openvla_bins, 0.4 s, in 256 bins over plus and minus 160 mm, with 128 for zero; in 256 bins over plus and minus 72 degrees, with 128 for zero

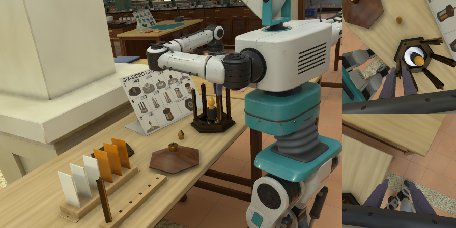R 513 -173 1653, 11 92 38, 94 2 -34, 62. L 208 -98 1456, 11 92 38, -35 -33 88, 16. Base. Camera 1502, -11 -92 -38

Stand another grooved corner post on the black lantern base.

128 128 128 128 128 128 123 128 135 130 128 128 128 1 128 128 128
